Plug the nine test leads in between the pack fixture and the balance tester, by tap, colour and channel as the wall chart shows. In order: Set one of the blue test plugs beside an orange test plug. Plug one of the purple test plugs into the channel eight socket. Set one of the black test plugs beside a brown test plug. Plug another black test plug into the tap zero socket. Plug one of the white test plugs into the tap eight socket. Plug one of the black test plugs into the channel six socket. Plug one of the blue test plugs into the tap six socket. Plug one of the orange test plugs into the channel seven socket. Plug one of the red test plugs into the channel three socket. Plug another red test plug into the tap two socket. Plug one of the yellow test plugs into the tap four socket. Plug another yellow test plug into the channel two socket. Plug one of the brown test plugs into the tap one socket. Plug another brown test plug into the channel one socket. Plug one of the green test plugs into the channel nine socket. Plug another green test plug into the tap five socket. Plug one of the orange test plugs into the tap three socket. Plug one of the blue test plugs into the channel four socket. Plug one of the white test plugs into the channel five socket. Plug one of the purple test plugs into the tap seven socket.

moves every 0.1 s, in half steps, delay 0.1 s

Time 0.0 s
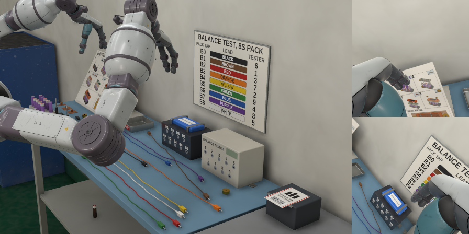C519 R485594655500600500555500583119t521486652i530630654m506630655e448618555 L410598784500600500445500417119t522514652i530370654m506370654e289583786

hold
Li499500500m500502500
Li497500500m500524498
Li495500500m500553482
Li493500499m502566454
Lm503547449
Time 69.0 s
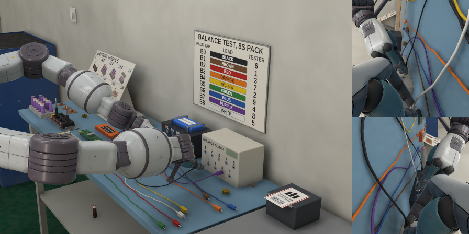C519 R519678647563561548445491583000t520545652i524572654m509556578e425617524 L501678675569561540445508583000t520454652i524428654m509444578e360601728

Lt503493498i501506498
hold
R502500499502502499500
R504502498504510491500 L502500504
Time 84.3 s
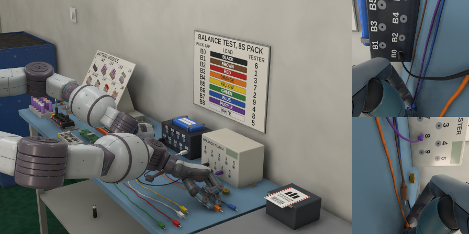C519 R530684587548561437583491555000t520543653i524572655m508555593e420616515 L460683716463561570416510447000t520455654i524425656m508446593e364618722

Rt503512496i502489496 Lt502486496i503516495m500500497
Rt502512496i502488495m500500496 Lt503478492i504524491m500501496
Rt502514496i502485495m500500496 Lt503477492i504526491m500500496
R500502500t503516495i503483494m500500496 Lm500500496
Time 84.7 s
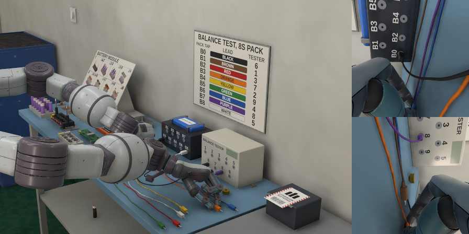C519 R530684587548561437583491555000t520545653i524572655m508554587e420616515 L461683716463561570416510447000t520452653i524426656m508446589e364618722

R500502500t503510497i502489496m500500496 Li505526490m500500496
R500500500t503511497i502488496m501500496 L498504501m500500496
R501488502t502514496i502485495m501500496 L498492501m500500496
R500470504t502512496i502487495m500500496 L499476494499502503500
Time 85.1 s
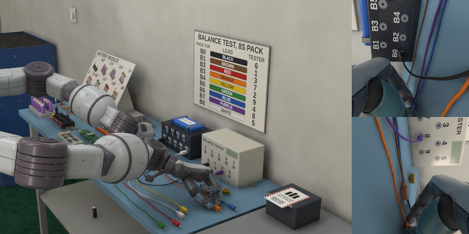C519 R530683587548561437583491555000t520545653i524571655m509554582e420616515 L460682717463561570416510447000t519452653i527427656m508446584e364618722

R495440512500492500500t502508498i501492497 L501446484499508503500m501500496
R487420518501482502500m500501498 L504420476498516501500t505484495i500519493e491448513
R480422523501474502500t502509497i501491497m500502498 L505422469500526500500t504490497i498513496m500499497e487442518
R480440528500466500500 L507438465500534500500t504489497i499514496e484448521
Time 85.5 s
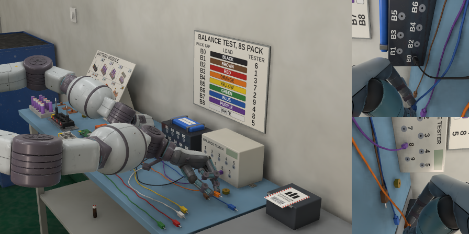C519 R527669590555562443576491564000t520544653i524572654m509555579e416612510 L462668712471561574410509457000t518453653i525428656m509445580e362608725

R485458532500462500500t502511496i502489496 L511456463500538500500i501514495m500499498
R485472532501460502500t502513496i502487496 L514468466498538501500t504485495i503517494m500499499
R485478532501460502500t503515495i503485495 L514476466498538501500t504482494i503518493
R485484532500460500500t503517495i503483494 L514482466499538498500t504480493i503520493
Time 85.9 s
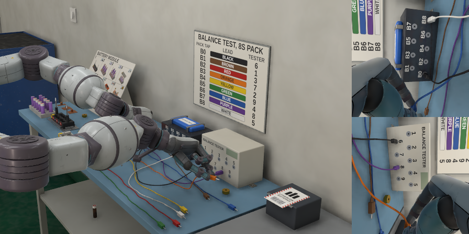C519 R525661598569561461555492583000t520545652i525571654m509556578e411611503 L465661704492561579402508484000t518454653i524428656m509444578e358602730

R486490534500460500500t503519494i503481493 L517488467499538498500t504478492i503522492e482482522
R486496534503460501500e484506481 L519494466500538500500t505476492i504524491e480484523
R487500533503460501500e487508484 L518498469498538501500e481494525
R490506534501460502500 L519504471497538499500t505477492e480500528
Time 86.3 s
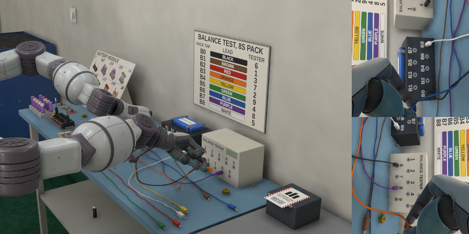C519 R522659606577561482529491595000t520545653i524571655m509556578e408612499 L470659697514561578401508511000t518453653i524428656m509444578e355599734

R491506536501460502500 L521506471497540499500e483502524
R491508536501462502500 L522508473500540500500e483506524
R493512530501466502500 L520510477499534498500e486506521
R498512528500470500500 L519512479497530499500
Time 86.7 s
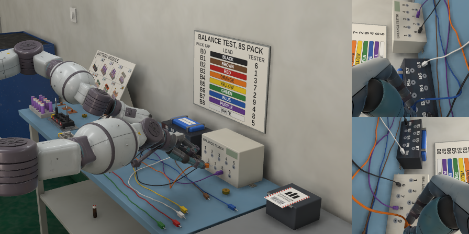C519 R519661615579561503502492600000t520545653i524571655m509556578e408611499 L475660690534561572408508537000t518453653i524428656m509444578e352599739

R499512525500472500500 L519512484497528499500
R499512525501474502500e511502513 L520512486498526501500e491510513
R501514524501474502500t504517494i503483493 L518514487500526500500e489510514
R499518525500474500500t504516495i503484494 L520514486499526498500e491514513
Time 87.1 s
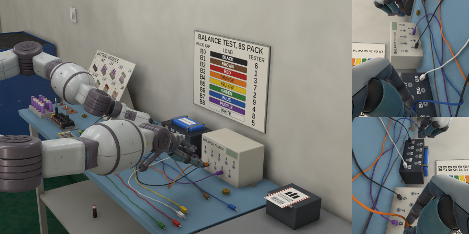C519 R519663621577562519483491598000t520545653i524571654m509556578e410611502 L479662687547561564416508554000t517453653i524428656m509444578e350601741

R502518530500470500500t504518494i503482493 L523520484497530499500e491516513
R502526535498466501500t504513496i502487496 L526528485498534501500e496516509
R509530540500462500500t504515495i502485494 L532530488500536500500e496512506
R512536543500462500500t504517494i503483493 L538536492499538498500e501516502
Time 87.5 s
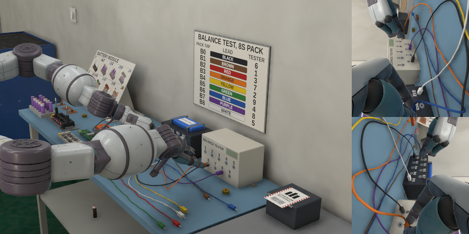C519 R519668628570561536460492591000t520545653i524571655m509556578e415616508 L485667683560561551431508572000t517453653i524428656m509444578e349603743

R520540544500470500500t504519493i503481492 L543542496497532499500
R524542544500478500500i503481493 L544546503498522501500
R523538533500488500500t504517494i503483494 L537540506498512501500t504477492
R519526520t503511497i502489497 L527528509
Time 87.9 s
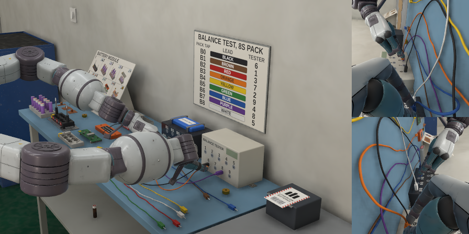C519 R523677638563561548445491583000t520545652i524571654m509556578e422622520 L494676682568561540444508583000t517453653i524428656m509444578e352607740

R511512508t503507498i501492497 L512514505499502498500t504478492i504523491
Ri501492497 Lt504485495i503517494
Lt503489497i502513496
Rt502508498 Lt504488497
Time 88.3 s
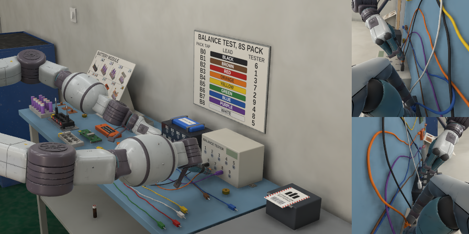C519 R525678639563561548445491583000t521544653i524572654m509556578e423623521 L496678683569561539445509583000t516454653i524428656m509444578e352609739

hold
hold
R502494495 L502500504
R502490490 L504498507500498500500
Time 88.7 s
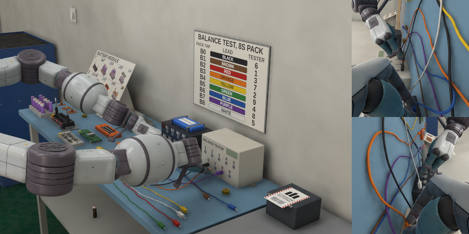C519 R525677638563561548445491583000t521544653i524571654m509556578e423623521 L496678683569561539445509583000t517454654i524428656m509444578e352609740

R505494493 L504498507
R506498499 L504498504500498500500
R507500505 L504500504
R508500507 L507500505
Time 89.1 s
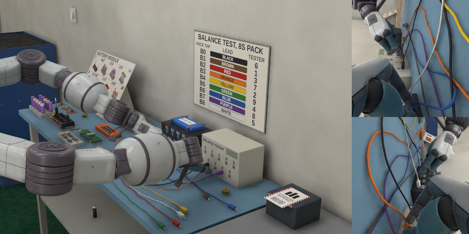C519 R526677638563561548445491583000t521544653i524571654m509556578e423623522 L497678685568561540444509582000t517454654i524428656m509444578e353609739

R508500507 L511500504
R507502505 L512502501
Lt502486496
R504502503t501511497i502490497 Lt502484495i503516495
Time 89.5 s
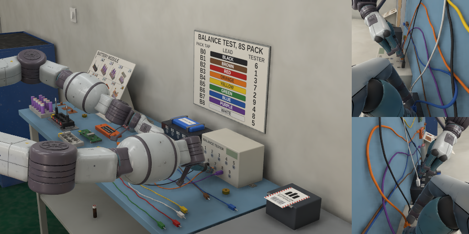C519 R527677639563561548445491583000t521544653i524571654m509556578e424623523 L498677685568561540444509582000t518454654i524428656m509444578e354609738

Rt501513496i502488496 Lt502482494i503518494
Rt501515495i502486495 Lt502480493i503520493
Rt502518494i503482494 L505502502t503476491i504523491
R506506504t502521492i503479492 L508504503t504475490i505525489
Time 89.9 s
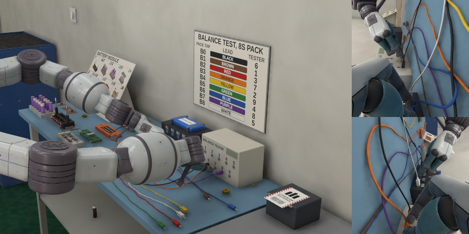C519 R527677639563561548445491583000t521545653i525571654m509556578e424623523 L499677685568561540444509582000t517453653i527429656m509444578e354609738

R509506504 L510506506
R510506506i504480492 L509508504i498524490
Rt503520493 L507510501t510481494i492517493
R506506504 L508508503t515486497i495516493
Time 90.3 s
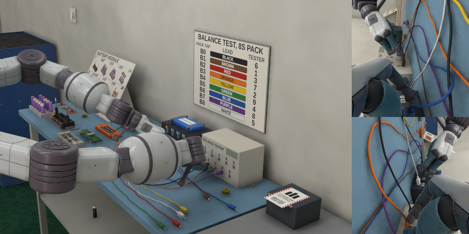C519 R528677639563561548445491583000t520546652i525571655m509556578e425624525 L499678685568561540444509582000t512439647i528444651m509444578e354609737

R509506504 L509506504t511491498
R510504506 L506502504
R511504508 L504502504t510490497i500509496
hold
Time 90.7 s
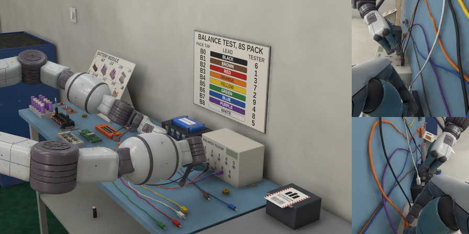C519 R529677639563561548445491583000t521546652i526571655m509556578e425624525 L501678686568561540444509582000t513439648i527444651m509444578e355609736

hold
R503502501 Lt511489496i502509495
hold
R504504503 Lt510489496i503509496
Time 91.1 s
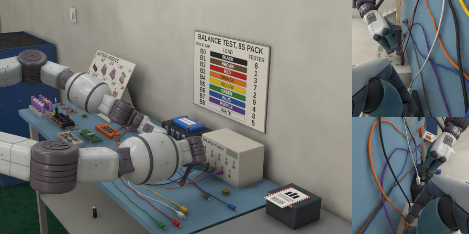C519 R529677640563561548445491583000t521545652i526571655m509556578e425623525 L501678686568561540444509582000t513439648i528445650m509444578e355609737

Lt509490496
Li500507497
R500502500 Lt504495498i497500500m500500499
Lt503502500i497495502m500499497
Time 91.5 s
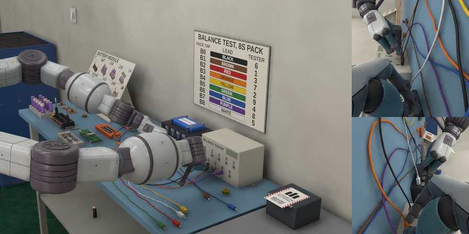C519 R529677639563561548445491583000t520545652i526571655m509556578e425623525 L501678686568561540444509582000t518435647i533448650m509443578e355609737

Lt502509503i496490504
Lt502512504i497489504m500501499
Rt504520493 Li499490504m500502504
Rt502510497i500489496 Lm500502506
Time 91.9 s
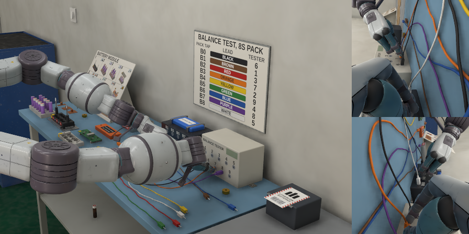C519 R529677639563561548445491583000t520545652i526571655m509556578e425623525 L501678686568561540444509582000t514439647i529444652m509444577e355609737

Rt499500500i500499500 Lt504509503i501491504m500501506
Rt500499500i500501500 Lt503509503i501491504m500501505
R503500501
Rt500499500i501500500 Lm500500502
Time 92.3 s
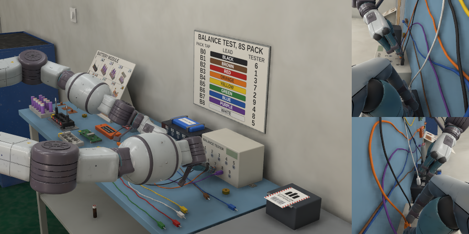C519 R529677639563561548445491583001t520544653i525573655m509556578e425623525 L501678686568561540444509582000t516447650i530434656m509446584e355609737

Ri500501500 Lt502498499i501503499m500500502
Rt500498500 Lt503489496i502512495m500500501
Ri500501499 Lt504482493i502518492m500500498
Lt503486495i501513494m500500496
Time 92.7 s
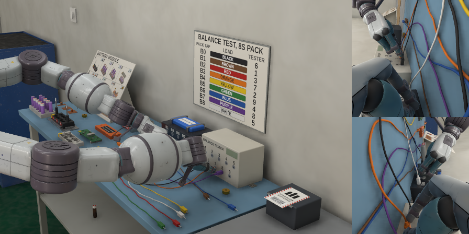C519 R529677640563561548445491583003t520542653i526574655m509556578e425623525 L501678686568561540444509582000t517441648i535444652m509445585e355609737

Lt502498500i496499500
Lt500510504i495489504m500500496
Lt500512504i495488505
R500502500 Li498492503m500499500
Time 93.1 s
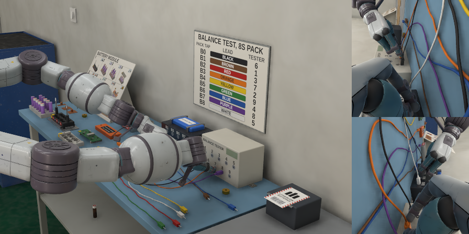C519 R529677639563561548445491583004t520541653i526575654m509556578e425623525 L501678686568561540444509582000t514441647i529440654m509445580e355609737

R498504501 Lm500500503
R498504501 Lt503506502m500500504
Rt501500500m500499503
Rt501499500i499501500m500499507 Lt501493498i501508498m500500502
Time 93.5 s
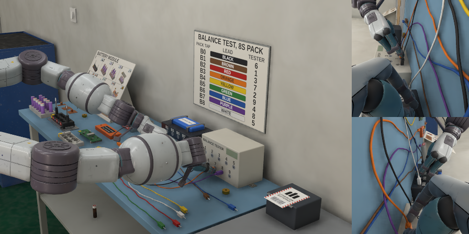C519 R529678640563561548445491583003t520541653i526575654m509556579e425624525 L501678686568561540444509582000t517448650i530434655m509445584e355609737

Ri498501501m500500507 Lt503484495i502516494m500501500
Ri498501501m500500507 Lt503481493i501518492m500500498
Rt501502501i499499501m500499509 Lt502492497i498508496m500500496
R501500502t501504501i500496500 Lt501505502i495492503
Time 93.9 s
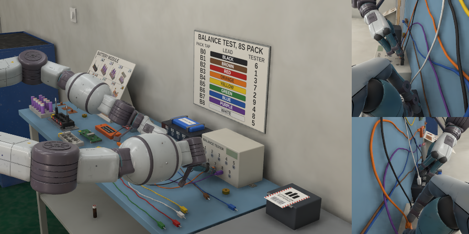C519 R529678640563561548445491583004t521541653i524576655m509555589e425624525 L501678686568561540444509582000t517436646i533448651m509445582e355609737

Ri501494500 Lt501512504i496487505m500500497
Rt500506500i501494500 Lt501511504
Rt500505498i500495498 Lm500500502
Rt501514495i502488495m500500497 Lm500500504
